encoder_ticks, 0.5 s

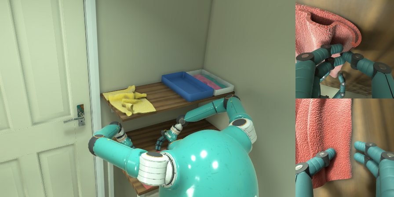R joints 79 61 -95 97 107 -31 44, 479 -132 24, 14 53 -84, 99 -12 9, 33, tips 0 -25 145, 12 25 147, -12 24 146. L joints 80 35 -82 64 -64 62 37, 513 29 28, -16 -46 -88, 98 0 -18, 0, tips 0 5 139, 12 -11 143, -12 -5 142. Torso joints 484. Base. Camera -599 680 1069, 74 -49 -46, -53 -85 4
2947,2744,966,3155,3262,1698,2543,33,0,-25,145,12,25,147,-12,24,146,2962,2443,1110,2776,1316,2752,2468,0,0,5,139,12,-11,143,-12,-5,142,484,0,0,2048

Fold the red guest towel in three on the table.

2945,2743,966,3153,3261,1700,2542,34,0,-27,145,12,25,147,-12,24,146,2957,2435,1108,2765,1314,2747,2463,8,0,13,145,12,-12,145,-12,-12,146,484,0,0,2048
